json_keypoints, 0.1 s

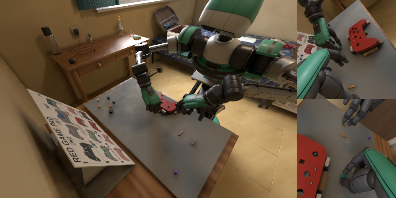R 551 -96 59, 0 0 -100, 28 96 0, 0, tips 15 37 125, 16 58 125, 6 44 67, -10 41 59, -21 40 54. L 503 73 116, 0 0 -100, -16 99 0, 78, tips 15 0 124, 24 -93 125, 6 -94 125, -10 -40 66, -21 -39 60. Base. Camera 913 213 564, -54 -52 -67, -68 73 -2
{"right": {"points": [550.3, -95.3, 179.1, 547.8, -105.1, 59.1, 553.3, -85.9, 59.1], "thumb": [15.2, 36.7, 124.6], "index": [15.8, 58.0, 125.2], "middle": [6.2, 44.0, 67.4], "ring": [-10.0, 40.7, 59.5], "little": [-21.0, 39.8, 53.8]}, "left": {"points": [502.7, 72.5, 236.5, 495.0, 121.0, 116.6, 511.0, 24.5, 116.4], "thumb": [14.7, -0.4, 124.2], "index": [23.8, -93.1, 125.5], "middle": [6.0, -93.5, 125.4], "ring": [-10.1, -40.2, 66.1], "little": [-21.3, -38.8, 59.7]}, "base": [0.0, 0.0, 0.000]}

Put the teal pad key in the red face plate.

{"right": {"points": [543.2, -99.9, 201.1, 540.4, -109.6, 81.1, 546.4, -90.6, 81.1], "thumb": [16.2, 47.2, 121.5], "index": [17.0, 48.7, 122.0], "middle": [6.2, 43.9, 65.7], "ring": [-10.0, 41.4, 57.7], "little": [-20.8, 39.8, 52.3]}, "left": {"points": [502.6, 72.5, 236.5, 494.9, 121.3, 116.6, 511.0, 24.2, 116.4], "middle": [5.8, -93.0, 125.4], "little": [-21.1, -38.8, 59.8]}}
